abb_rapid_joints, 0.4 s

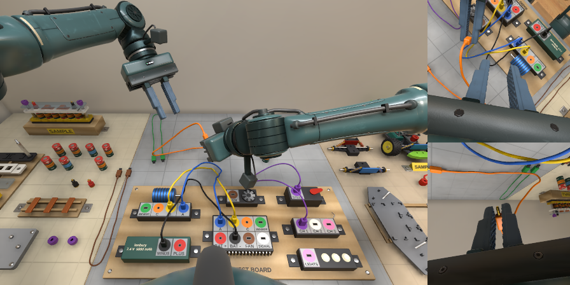R joints 96 30 -110 117 37 -47 75, 494 11 938, 61 47 -64, -61 79 0, 10. L joints 102 18 -112 47 148 -102 67, 517 105 1017, -51 -40 -76, -62 79 0, 25. Torso joints 363. Base. Head 0 43. Camera 112 0 1296, 73 0 -68, 0 -100 0
T_ROB_R: MoveAbsJ [96.4,30.5,-109.9,116.6,36.6,-47.0,75.2], vmax, fine, tool0;
T_ROB_R: g_MoveTo 10.0;
T_ROB_L: MoveAbsJ [102.2,17.7,-111.7,47.4,147.5,-102.0,67.1], vmax, fine, tool0;
T_ROB_L: g_MoveTo 24.9;
Set_torso [363.0];
Set_base [0.0,0.0,0.0];
Set_head [0.0,43.1];

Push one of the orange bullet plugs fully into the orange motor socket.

T_ROB_R: MoveAbsJ [92.6,27.7,-111.0,115.0,30.9,-47.9,78.9], vmax, fine, tool0;
T_ROB_R: g_MoveTo 0.0;
T_ROB_L: MoveAbsJ [96.0,11.3,-106.7,45.0,143.2,-97.2,70.2], vmax, fine, tool0;
